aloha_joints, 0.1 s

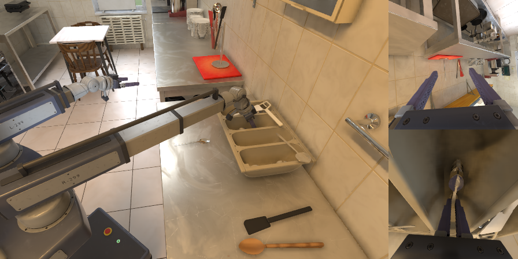R joints 18 190 185 -15 -63 30, 873 -496 915, 36 -35 -86, 71 71 0, 9. L joints 0 9 12 0 -20 0, 694 171 1039, 94 0 -34, 0 100 0, 80. Torso joints 632. Camera 34 -712 1604, 62 43 -66, 58 -82 1
[0.003, 0.009, 0.012, 0.006, -0.350, -0.005, 1.00, 0.317, 0.190, 0.185, -0.255, -1.101, 0.531, 0.11, 0.632]

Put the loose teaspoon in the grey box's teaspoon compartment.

[0.003, 0.009, 0.011, 0.007, -0.350, -0.006, 1.00, 0.316, 0.190, 0.185, -0.254, -1.102, 0.530, 0.00, 0.630]
